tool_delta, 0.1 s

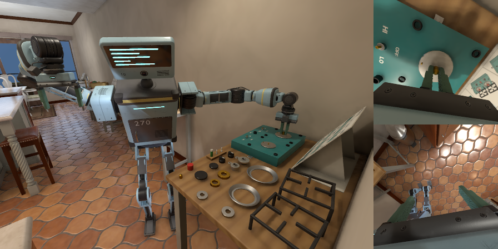R -493 147 648, 0 100 0, -98 0 -21, 110. L 587 418 942, 0 100 0, 77 0 -64, 14. Base. Camera 1343, -1 35 94, 100 2 0

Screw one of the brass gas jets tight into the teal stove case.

R500500500 L500499500500500556486 B500500500
